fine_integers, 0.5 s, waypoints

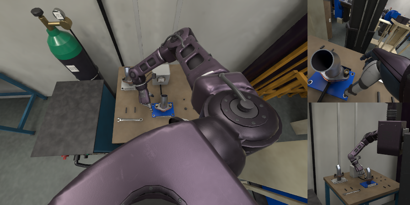R 334 -169 120, -23 -34 -91, -82 57 -1, 59, tips 13 -9 103, 12 88 104, 5 37 62, -8 34 55, -18 33 50. Base. Head -32 66. Camera 102 -34 735, 34 -22 -91, -53 -85 0
33391,-16934,12029,12759,-24456,2799,5937,1289,-935,10324,1234,8844,10387,540,3681,6185,-795,3352,5528,-1788,3271,5030,0,0,0,-5600,11506

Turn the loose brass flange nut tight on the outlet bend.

33282,-17146,11982,12788,-24501,2693,3886,1277,638,10412,1233,7800,10574,541,3649,6147,-798,3379,5505,-1737,3263,5004,20,1,9,-5581,11498
